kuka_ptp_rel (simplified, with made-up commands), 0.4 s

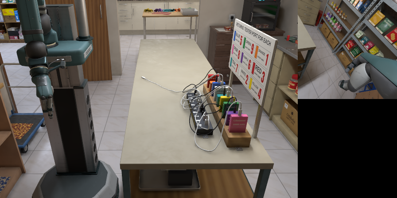R joints -18 26 141 -25 0, 446 139 186, 0 0 -100, 95 30 0, 17, tips 15 25 124, 15 69 125, 7 43 74. Torso joints 800. Base. Camera 1244 500 639, -89 0 -45, 1 100 -1

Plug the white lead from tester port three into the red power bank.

PTP_REL {A1 0.03, A2 0.08, A3 -0.11, A4 0.06, A5 -0.01}
GRIP(16.8)
SET_base({forward -117.0, left -0.1, turn_left 0.08})
